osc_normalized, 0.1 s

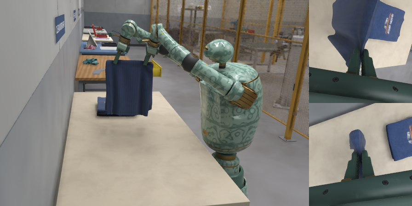R 658 -247 436, 34 -15 -93, -16 -98 10, 8. L 486 -212 436, 21 -39 -90, -15 -92 36, 6. Base. Camera 891 1496 741, -25 -92 -30, -97 25 5

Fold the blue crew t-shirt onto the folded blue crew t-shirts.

[0.000, 0.000, 0.000, 0.000, 0.000, 0.000, 0.85, 0.000, 0.000, 0.000, 0.000, 0.000, 0.000, 0.92, -0.003, -0.060, 0.001]
